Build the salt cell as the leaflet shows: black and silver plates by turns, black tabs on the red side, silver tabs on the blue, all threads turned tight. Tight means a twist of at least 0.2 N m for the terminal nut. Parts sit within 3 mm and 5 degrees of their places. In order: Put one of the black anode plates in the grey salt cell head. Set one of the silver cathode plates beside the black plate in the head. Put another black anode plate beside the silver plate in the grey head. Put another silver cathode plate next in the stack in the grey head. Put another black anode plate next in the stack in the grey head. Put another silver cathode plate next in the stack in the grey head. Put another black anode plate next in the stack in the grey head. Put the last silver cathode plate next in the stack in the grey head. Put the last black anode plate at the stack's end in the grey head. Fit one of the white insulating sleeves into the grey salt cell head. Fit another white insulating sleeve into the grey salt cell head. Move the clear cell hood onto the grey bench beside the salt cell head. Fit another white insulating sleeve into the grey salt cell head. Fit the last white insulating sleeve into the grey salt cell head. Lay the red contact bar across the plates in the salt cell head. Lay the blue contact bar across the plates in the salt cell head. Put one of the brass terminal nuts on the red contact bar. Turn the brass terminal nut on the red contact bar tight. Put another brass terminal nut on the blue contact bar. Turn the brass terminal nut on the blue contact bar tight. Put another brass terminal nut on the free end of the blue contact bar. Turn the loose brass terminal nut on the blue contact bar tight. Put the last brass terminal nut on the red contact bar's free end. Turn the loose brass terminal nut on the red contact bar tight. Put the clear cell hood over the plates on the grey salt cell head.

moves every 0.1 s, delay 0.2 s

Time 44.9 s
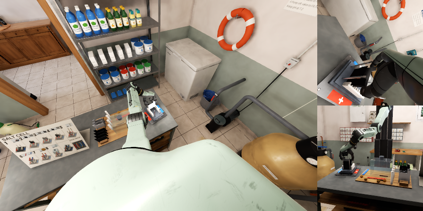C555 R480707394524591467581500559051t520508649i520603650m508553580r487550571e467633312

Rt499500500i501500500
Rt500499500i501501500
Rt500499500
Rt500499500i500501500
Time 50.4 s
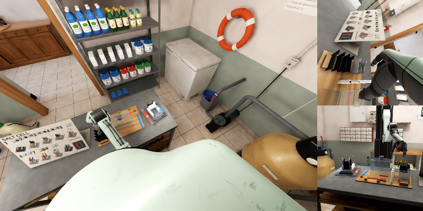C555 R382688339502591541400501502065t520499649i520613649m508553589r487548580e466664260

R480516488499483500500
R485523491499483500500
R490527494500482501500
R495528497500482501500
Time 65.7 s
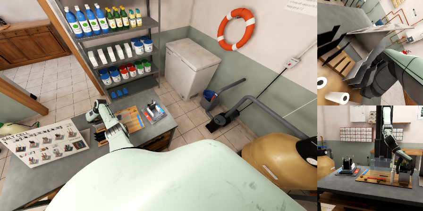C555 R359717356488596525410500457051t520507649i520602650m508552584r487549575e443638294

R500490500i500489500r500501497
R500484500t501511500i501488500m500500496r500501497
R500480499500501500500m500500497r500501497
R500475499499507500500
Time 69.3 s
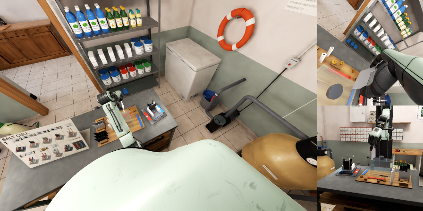C555 R424676373522597506477500597051t520507649i520602650m508554576r487551568e464658276

R531498508500518500500
R531498508500519500500
R531498509500519499500
R531498509500518499500
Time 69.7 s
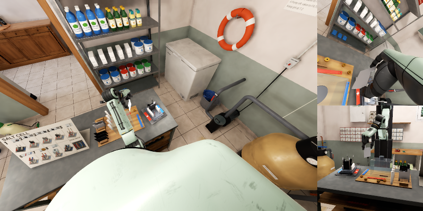C555 R437676376522598500502500600051t520507649i520602650m508554576r487551568e465657279

R531499508500518500500
R531498509500518500500
R531498509500518500500
R531499508500518500500
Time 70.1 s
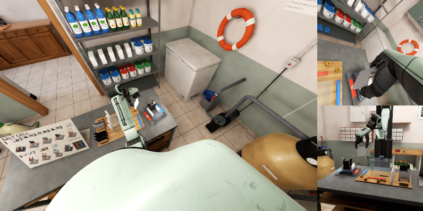C555 R451675380521598494531500595051t520507649i520602650m508554576r487551568e467656283

R532499508500518500500
R531498509500518500500
R531499509500519499500
R531502508500518499500
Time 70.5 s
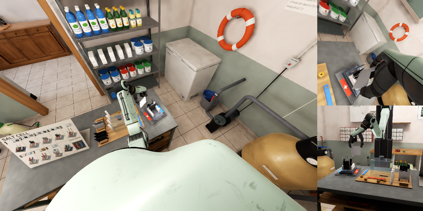C555 R467675384517598487559501581051t520507649i520602650m508554576r487551568e470652291

R530509509501516500500
R527518508501514500500
R518529507500508500500
R508537506
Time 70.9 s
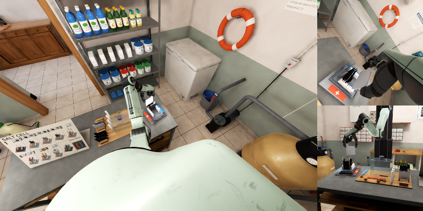C555 R480678387513598484578500562051t520507649i520602650m508554576r487551568e473648296

R502538503
R499533502
R498519501
hold
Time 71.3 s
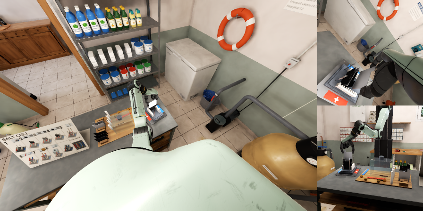C555 R483691389512598482581501558051t520507649i520602650m508554576r487551568e474649296

hold
hold
R500507500
R501514500
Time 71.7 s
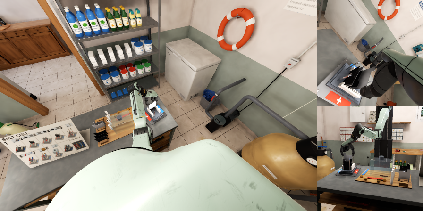C555 R483696390512598483581500559051t520507649i520602650m508554576r487551568e474650295

R501515500
R500511499
R500506499
hold
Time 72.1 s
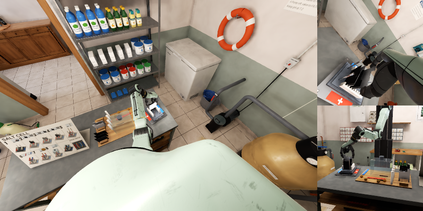C555 R483701390512598483581500559051t520507649i520602650m508554576r487551568e474650295

hold
hold
R499507501
R499514501
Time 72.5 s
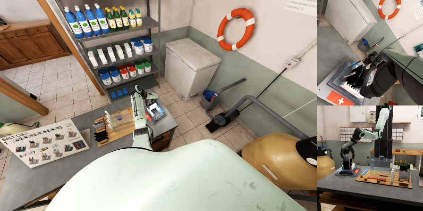C555 R483702390512598483581500559051t520507649i520602650m508554576r487551568e475650295

R499515501
R499512501t501509500i500492500
R500507500t500503500i500497500
Rt500499500i500501500
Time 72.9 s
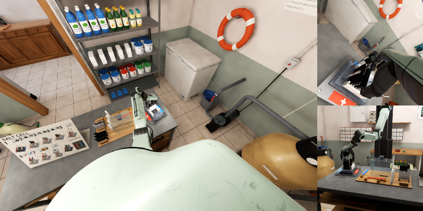C555 R483709390512598483581500559051t520507649i519602650m508554576r487551568e474650295

hold
Rt500499500i500501500
Rt500499500i500501500
Rt500497500i500503500
Rt500494500i500507500m500499504r500499503
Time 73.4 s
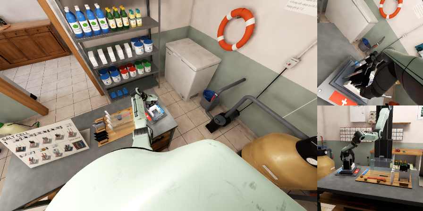C555 R483709390512598483581500559055t520505649i519604650m508554576r487551568e474650295

Rt500493500i500509500m500498508r500498507
Rt500496500i500506500m500498509r500497508
Rm500499508r500498508
Rt500501500m500500506
Rr500500503
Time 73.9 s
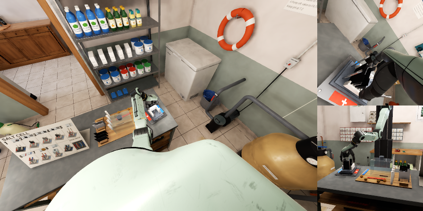C555 R483709390512598483581500559064t520499649i519612650m508552584r487549575e474650295

hold
Rr500500501
Rm500500501
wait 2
R499485500500499500500
R499470500500496500500
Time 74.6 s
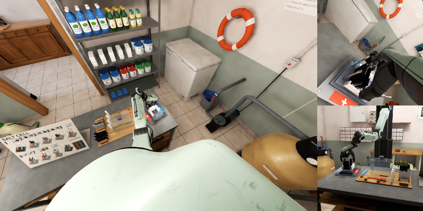C555 R483709390512598483581500559064t520499649i519612650m508552589r487548579e474650295

R497467498500490499500
R494471495500485499500
R487475492499482500500
R482481489499482500500
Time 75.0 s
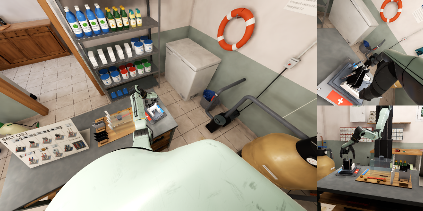C555 R483699390514598484576500565064t520499649i519612650m508552590r487548579e475651293

R478489487500482499500
R474495485499482499500
R474498484499482500500
R473500485500482500500
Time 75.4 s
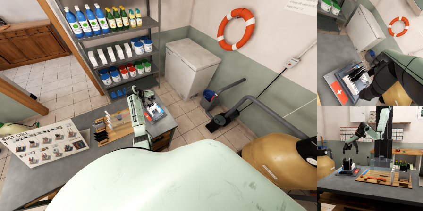C555 R474690385519598489552499585064t520499649i519612650m508552590r487548579e474657283

R474502485500483500500
R474502485499482500500
R475501484499482500500
R474501484500482500500
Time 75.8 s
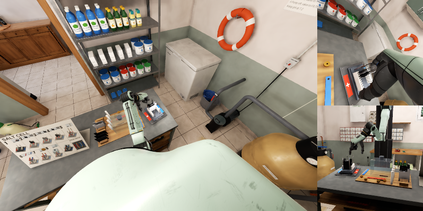C555 R462690378522597494527499596064t520499649i519612650m508552590r487548579e474661274

R474501484500483500500
R474501484500482500500
R474502485499482500500
R474502485499482500500
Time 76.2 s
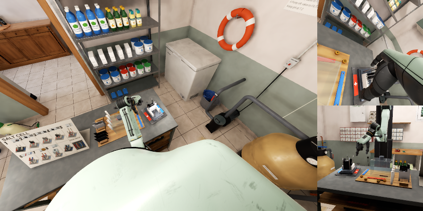C555 R452691372524597500503499600064t520499649i519612650m508552590r487548579e475663268

R475501485500483501500
R475501484500483501500
R475501484500482500500
R475501484500482500500
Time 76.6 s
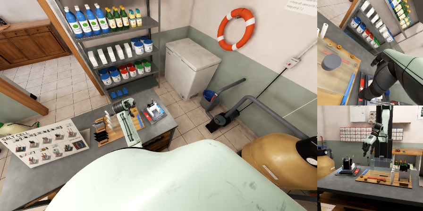C555 R439691365523597507472500596064t520500649i519612650m508552590r487548579e476666261

R475501485500482500500
R475501485500482500500
R475502485499482500500
R475501485499483500500
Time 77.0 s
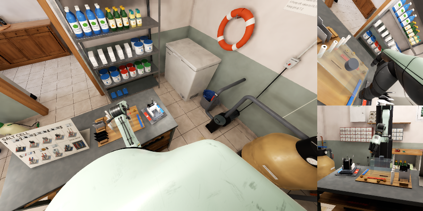C555 R427692358521597514446500584064t520499649i519612650m508552590r487548579e476666258

R474501485500483501500
R475501484500482501500
R475501484500482500500
R475501485500482500500
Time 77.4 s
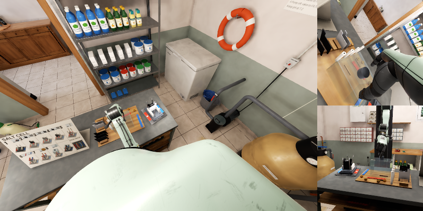C555 R417692352518597518428500569064t520500649i519612650m508552590r487548579e475667257

R475501486500482500500
R475501485500482501500
R475501485500482501500
R476501485500482500500
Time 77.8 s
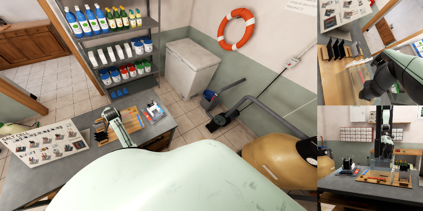C555 R404693345512596524410500543064t520500649i519612650m508552590r487548579e474666257

R476501485499482500500
R475501485499483500500
R475501486500483501500
R475501485500482501500
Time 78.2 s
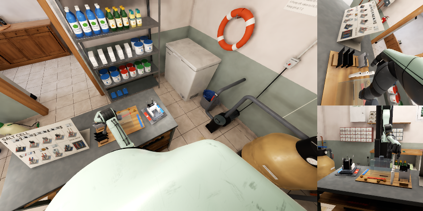C555 R393693338505596526401501516064t520499649i519612650m508552590r487548579e470665260

R475501485500482500500
R476503485500482500500
R477508487500482501500
R481514489500482501500
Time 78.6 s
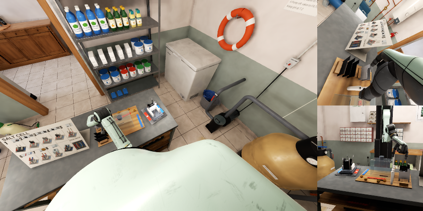C555 R381694331498596527401501489064t520499649i519612650m508552590r487548579e465663263

R487521493500482501500
R493524496500484500500
R498515498500491500500
R500504500500497501500
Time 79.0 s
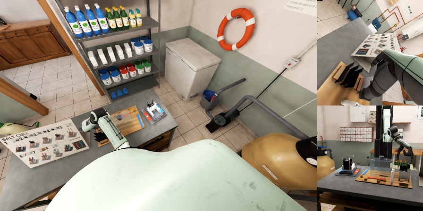C555 R374700327491596526406500465064t520500649i519612650m508552590r487548579e463662265

hold
hold
R501510499t500503500i500498500
R500519500t500504500i500497500
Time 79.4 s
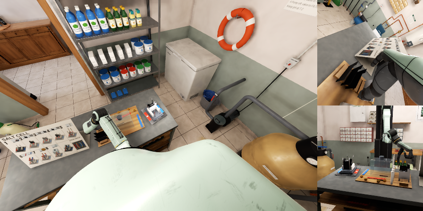C555 R373704327488596525410500457064t520500649i519612650m508552590r487548579e462661267

R500522500t500506501i500495501m500500497r500501497
R500521500500500500500t500502500i500498500m500501500r500500501
R501519500t500499500i500501500r500500501
R500514500i500501500m500500502
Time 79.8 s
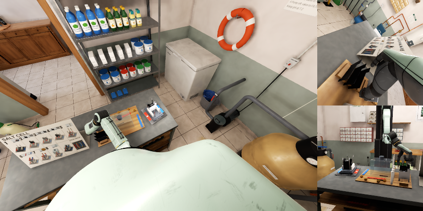C555 R373712327488596525410500457057t520504649i519609650m508552588r487549578e463662266

R500508500i500501500
hold
hold
Rt500502500
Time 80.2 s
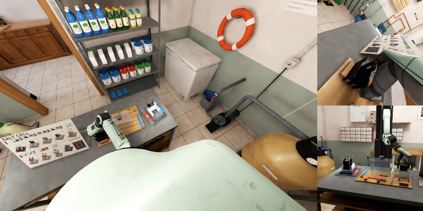C555 R373717327488596525410500457059t520503649i519609650m508552590r487548580e463662266

Rt500505500i500496500
hold
Rt499505500i500496500
Rt499505500i500496500
Ri500496500
